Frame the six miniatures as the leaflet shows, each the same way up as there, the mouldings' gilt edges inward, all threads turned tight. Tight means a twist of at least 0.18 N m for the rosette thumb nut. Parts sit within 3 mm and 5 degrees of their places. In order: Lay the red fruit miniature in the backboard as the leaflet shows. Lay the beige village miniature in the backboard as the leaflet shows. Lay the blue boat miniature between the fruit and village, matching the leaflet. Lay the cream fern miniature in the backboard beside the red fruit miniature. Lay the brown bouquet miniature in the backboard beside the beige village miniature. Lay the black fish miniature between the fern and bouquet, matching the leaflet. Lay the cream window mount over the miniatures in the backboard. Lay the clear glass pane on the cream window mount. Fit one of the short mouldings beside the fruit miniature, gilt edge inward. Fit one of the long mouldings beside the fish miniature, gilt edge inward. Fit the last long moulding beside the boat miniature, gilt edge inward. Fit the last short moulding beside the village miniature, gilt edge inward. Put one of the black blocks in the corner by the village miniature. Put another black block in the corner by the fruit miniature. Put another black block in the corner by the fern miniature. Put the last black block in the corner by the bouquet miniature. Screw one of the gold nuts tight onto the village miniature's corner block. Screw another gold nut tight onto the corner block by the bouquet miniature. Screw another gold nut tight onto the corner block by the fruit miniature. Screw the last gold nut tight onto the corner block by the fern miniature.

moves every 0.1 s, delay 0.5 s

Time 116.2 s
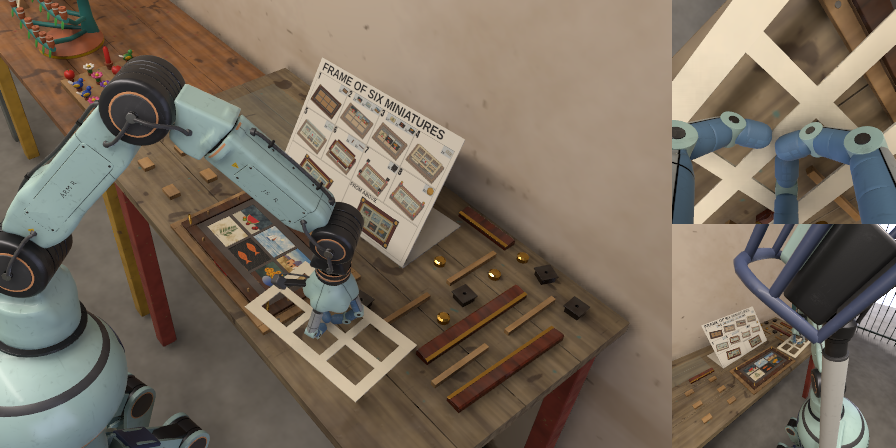C544 R498752445494600508553496585006t500481633i502501630m490508632e434637454

R471500550
R471500550
R471500550
R474508545500500501500
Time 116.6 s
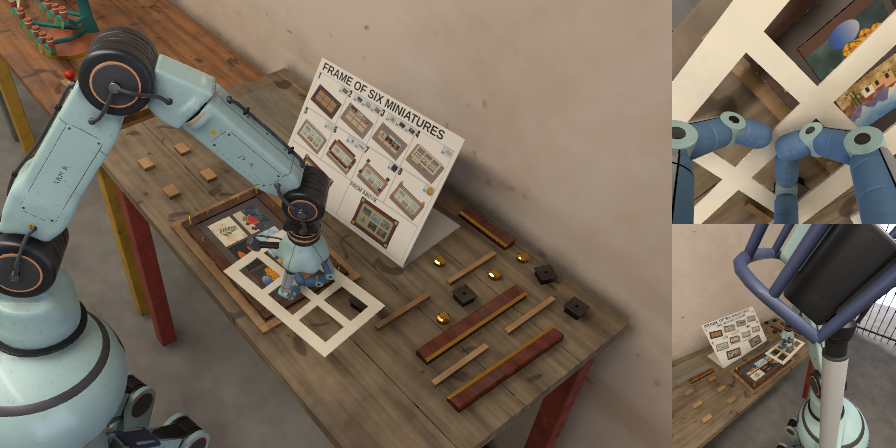C544 R486752468494600508553497585006t500481633i502501630m490508632e424632463

R479516537
R488522523
R495523510
R499515502
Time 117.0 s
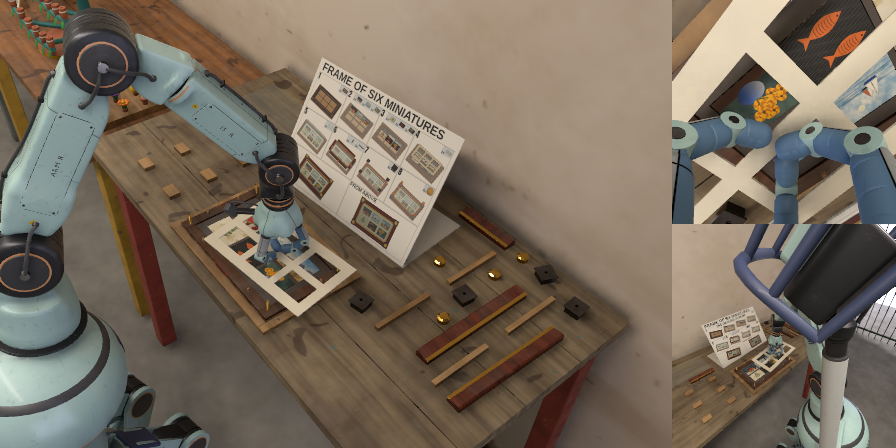C544 R473752490494600508552497585006t500481633i502501630m490508632e416629471

hold
hold
R500500500t500505497m501493498
hold
